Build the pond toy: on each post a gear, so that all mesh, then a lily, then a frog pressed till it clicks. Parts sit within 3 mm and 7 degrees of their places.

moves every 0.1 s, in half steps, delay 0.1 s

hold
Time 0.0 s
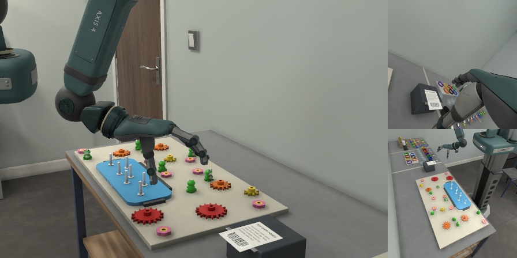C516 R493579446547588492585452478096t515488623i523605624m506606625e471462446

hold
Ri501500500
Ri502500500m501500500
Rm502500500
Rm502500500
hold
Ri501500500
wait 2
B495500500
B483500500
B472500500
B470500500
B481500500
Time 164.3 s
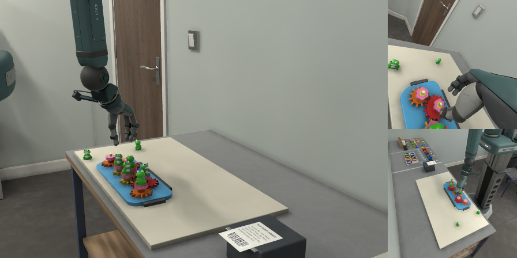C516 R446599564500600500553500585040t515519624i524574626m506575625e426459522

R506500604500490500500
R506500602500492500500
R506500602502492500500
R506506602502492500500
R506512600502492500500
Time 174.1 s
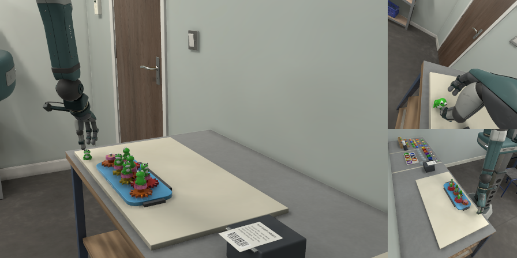C516 R410612591500600500521500598040t515519624i524574625m506575625e403474539

hold
R500500500500500500500
R500502500t501505500i500496500m501495500
R500514500
R500526500i500496500m500495500
R500526500t500503500i500496500m500495500
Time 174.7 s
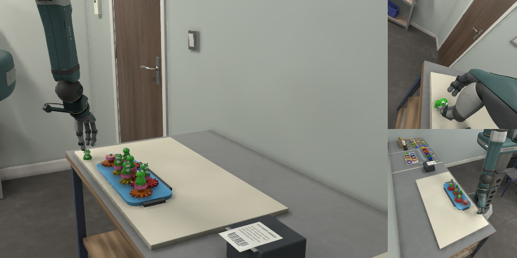C516 R410613591500600500521500598033t515523624i524571625m507571625e403476539

R500520500t500503500i500496500m500495500
R500512500t500503500i500496500m500495500
R500506500t500503500i500496500m500495500
Rt500503500i500496500m500495500
Rt500503500i500496500m500495500
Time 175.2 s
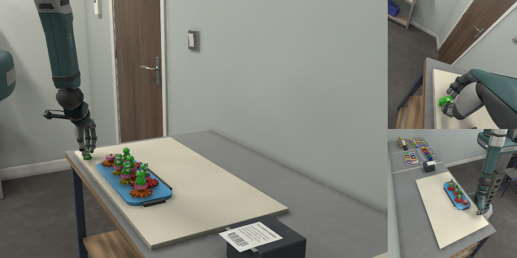C516 R410618591500600500521500598022t515527624i524565625m507563625e403480540

Rt500504500i500496500m500495500
Rt500499500i500496500m500500499
Ri500496500m500500499
Ri500496500
Ri500495500
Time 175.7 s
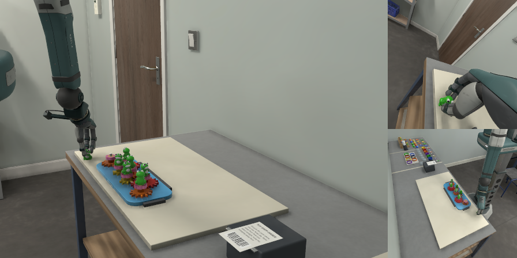C516 R410618591500600500521500598018t515527624i524559625m507560625e403480540

Rt500504500i500500499
Rt500508498i499499499m500498499
Ri499500499
R502492498t501506499i499497499m500497499
R502476496t501506499
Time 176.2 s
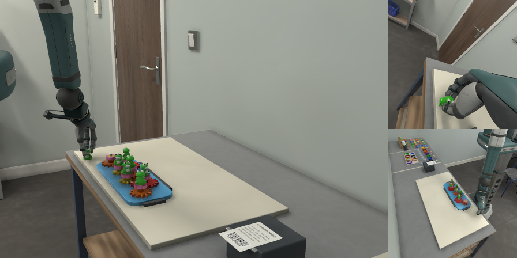C516 R410618591500600500521500598015t515529624i524558625m507560625e403480540

R512456489500504500500t501507499i499496499m499496499
R525440477500508500500
R542444462500510500500
R558458447500514500500t500508498i500496499
R565476439500518500500t500509498
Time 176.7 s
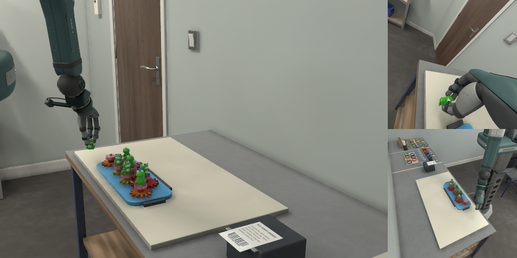C516 R415606587500600500526500597015t516529624i523558625m506560625e406469536

R569490437498520500500t500510497i499495498m500495498
R566500443498518500500t500508498i499496499m500496498
R554502454500514500500t500506498i499497499
R537502466500510500500
R521502483500506500500m500497499
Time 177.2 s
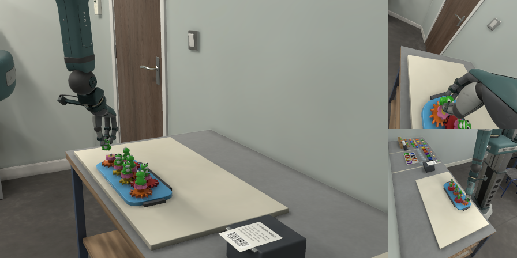C516 R432603572500600500541500591014t515529624i524557625m506559625e417464530

R510502494
hold
R502500498
hold
hold
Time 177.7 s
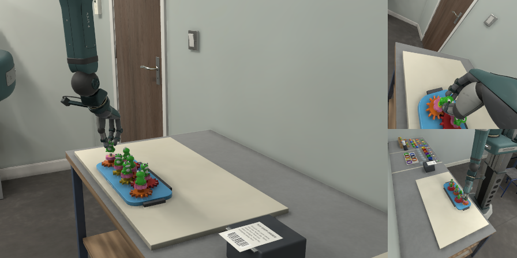C516 R434604569500600500544500590014t515529624i523557625m506560625e419464529

hold
R500504500
R500508498
R500512498
R500514500
hold
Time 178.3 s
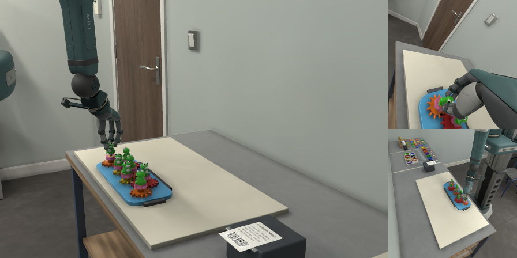C516 R435605569500600500544500590014t515529624i523557625m506560625e420466530

hold
hold
R500500498
hold
R500508500t500510498i500496499m500495498
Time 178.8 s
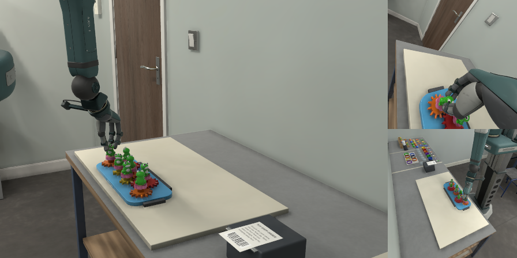C516 R434607569500600500544500590014t515529624i523557625m506560625e420467530

R500520500
R500524500t500511498i499495499m500494498
R498522500i499496499m500494498
R498520496t501510497m500493497
Rt502513496i499496498m500494498
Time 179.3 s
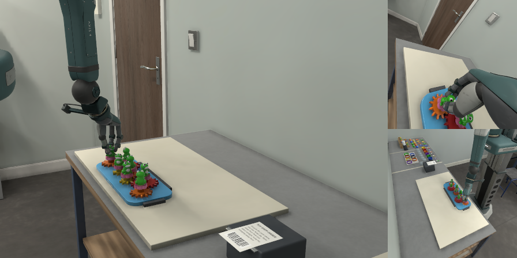C516 R434609570500600501544499590010t515532624i524555625m506558625e420470531

hold
hold
R500504498
R500492500
R500492502
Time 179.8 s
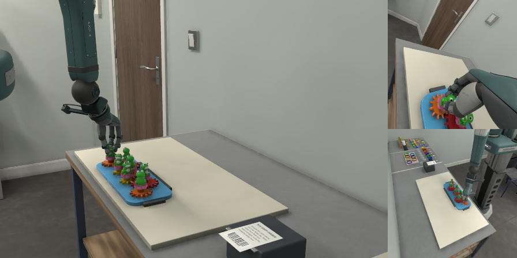C516 R434609570500600501544499590009t515533623i524555624m506559625e420470531

Rt501510497i499496499
R500494500t501512496
Rt501513496i499495499m499493497
hold
Rt501510497i499497498m500495497
